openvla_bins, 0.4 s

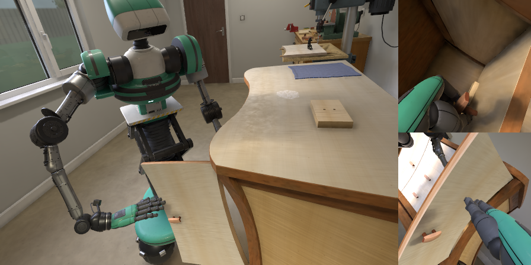R -197 341 862, 65 57 50, 70 -71 -11, 30, tips 55 104 75, 27 144 97, 4 154 102, -18 145 97, -40 123 85. L 349 257 887, 81 58 10, -31 27 91, 0, tips 15 -40 123, 17 -49 124, 6 -46 62, -10 -43 56, -22 -42 51. Camera 1292, -12 -88 -45

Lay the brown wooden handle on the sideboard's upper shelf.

128 128 128 128 128 128 78 128 128 128 128 128 128 128 128 128 128 128 128 128 128 128 130 132 130 128 128 128 0 126 140 131 126 116 132 128 128 128 128 128 128 128 128 128
